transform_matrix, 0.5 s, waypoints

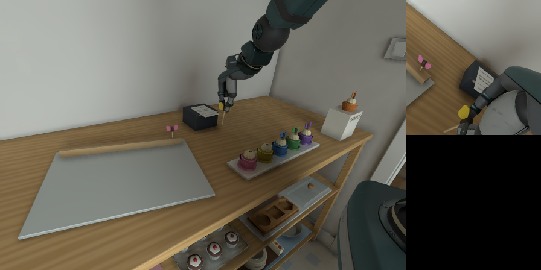R 449 -297 1007, 1 0 -100, 77 -64 1, 1, tips 15 35 124, 16 57 125, 7 45 63. Base. Camera 268 265 1213, 36 -81 -47, -90 -44 7
matrix: 0.636 0.772 0.008 0.449 0.772 -0.636 -0.001 -0.297 0.004 0.007 -1.000 1.007; gripper: 0.001; thumb: 0.015 0.035 0.124; index: 0.016 0.057 0.125; middle: 0.007 0.045 0.063
base: 0.000 0.000 0.000

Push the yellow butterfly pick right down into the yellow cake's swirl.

matrix: 0.844 0.537 -0.002 0.308 0.537 -0.844 -0.002 -0.361 -0.002 0.001 -1.000 0.993; gripper: 0.000; thumb: 0.016 0.044 0.121; index: 0.018 0.048 0.121; middle: 0.007 0.045 0.062
